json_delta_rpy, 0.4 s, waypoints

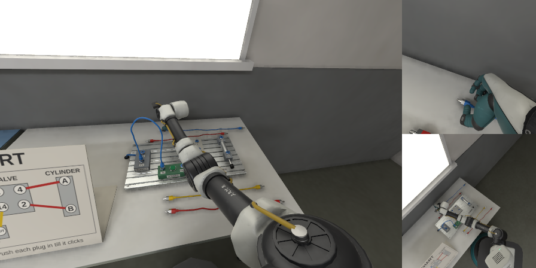R 734 -369 29, 21 33 -92, 84 -54 0, 17, tips 17 25 106, 17 70 108, 6 43 74, -10 40 66, -22 40 59. Base. Head -41 36. Camera 113 -62 565, 55 -53 -65, -65 -76 7

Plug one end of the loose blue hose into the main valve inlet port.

{"arm": {"position": {"x": -0.8, "y": 1.0, "z": -17.4}, "rotation": {"roll": 0.3, "pitch": -0.1, "yaw": 1.1}, "grip": 0.09, "thumb": {"thumb_x": 1.0, "thumb_y": 3.2, "thumb_z": -1.0}, "index": {"index_x": 1.0, "index_y": -4.5, "index_z": -2.2}, "middle": {"middle_x": -1.0, "middle_y": 0.0, "middle_z": 0.0}, "ring": {"ring_x": -0.1, "ring_y": -0.3, "ring_z": -0.3}, "little": {"little_x": 0.3, "little_y": 0.0, "little_z": -0.6}}, "base": {"forward": -0.1, "left": -0.1, "turn_left": 0.0}}
